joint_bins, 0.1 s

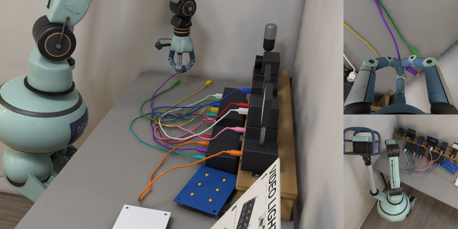R joints -38 18 114 -8 38 -50, 326 275 68, 0 4 -100, -6 100 4, 0, tips 0 -8 134, 7 4 134, -7 2 133. Torso joints 180. Base. Camera 602 -1222 652, -18 88 -45, 98 22 3

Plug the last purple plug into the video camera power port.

135 128 124 131 130 145 31 128 130 125 126 127 124 130 126 124 128 128 128 128
